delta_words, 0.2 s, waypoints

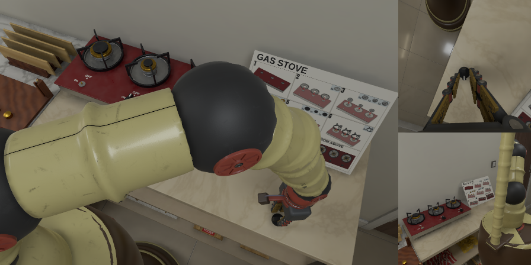R 228 877 225, 0 100 0, -6 0 100, 27. Base. Camera 1790, -1 87 50, 100 1 0

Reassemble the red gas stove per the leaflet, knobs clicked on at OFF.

R right 2 down 17 away 1 tipaway 0 close 27 B500500500
